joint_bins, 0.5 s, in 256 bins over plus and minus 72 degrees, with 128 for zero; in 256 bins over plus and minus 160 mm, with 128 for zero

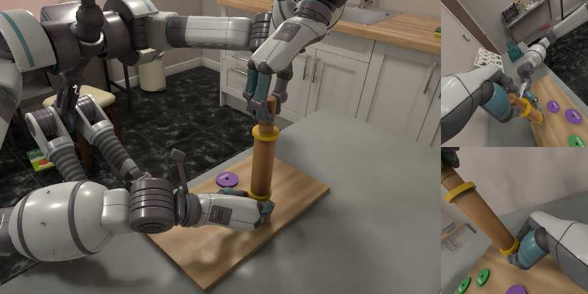R joints 90 44 -53 98 -89 37 -134, 824 -21 884, -15 87 -46, 98 17 1, 11, tips 22 36 153, 23 79 155, 9 56 79. L joints 129 22 -61 71 107 -90 -37, 823 -11 1108, 0 0 -100, 1 100 0, 19, tips 21 -37 153, 34 -77 155, 8 -74 154. Torso joints 275. Camera 1158 -514 1411, -56 62 -55, 73 68 2

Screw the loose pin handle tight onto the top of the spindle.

128 128 128 128 128 128 128 0 128 128 128 128 128 128 128 128 128 128 131 126 136 121 136 147 44 126 153 137 131 113 133 128 117 133 128
